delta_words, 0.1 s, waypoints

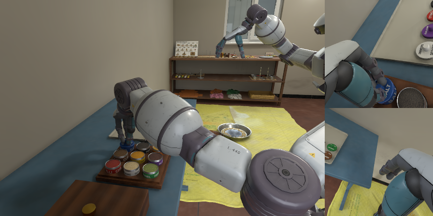R 401 146 1271, 0 100 0, -91 0 40, 119, tips 21 -14 152, 30 130 154, 6 130 155. L -147 398 725, -1 100 0, 56 0 -83, 4, tips 21 -45 153, 33 -70 154, 9 -70 154. Base. Camera 1265, -1 35 94, 100 2 0

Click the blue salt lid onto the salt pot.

R left 5 down 1 tipaway 0 L down 18 tipaway 0 close 4t501488496i500505499m500505498 B500500500
